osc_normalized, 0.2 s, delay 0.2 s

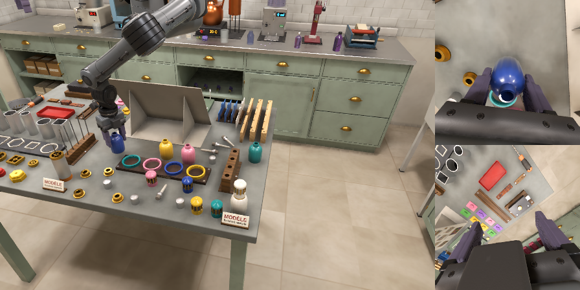R 425 -459 493, 0 0 -100, 0 -100 0, 94. L 407 167 85, 0 0 -100, -100 -5 0, 54. Base. Camera 768 1131 751, -56 -58 -59, -72 69 0

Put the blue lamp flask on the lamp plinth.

[0.000, 0.000, 0.000, 0.000, 0.000, 0.000, -1.00, -0.130, 0.298, 0.138, -0.003, -0.005, 0.234, -0.03, 0.000, 0.000, 0.000]
